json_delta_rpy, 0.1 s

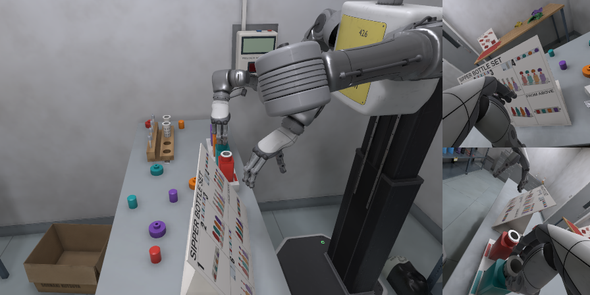R 483 -168 158, 2 5 -100, 26 96 5, 28, tips 14 25 134, 26 71 135, 6 69 135, -11 47 60. L 403 139 207, 0 0 -100, -94 -34 0, 104, tips 9 10 133, 25 -112 135, 6 -113 135, -11 -113 131. Base. Camera 623 790 696, -12 -85 -51, -99 14 1

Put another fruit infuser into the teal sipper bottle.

{"right": {"position": {"x": 0.0, "y": 0.1, "z": -0.6}, "grip": 0.33, "thumb": {"thumb_x": -0.5, "thumb_y": -2.7, "thumb_z": 0.0}, "index": {"index_x": 0.0, "index_y": 3.7, "index_z": 0.0}, "middle": {"middle_x": 0.0, "middle_y": 4.4, "middle_z": -0.2}, "ring": {"ring_x": 0.0, "ring_y": -0.5, "ring_z": 1.5}}}
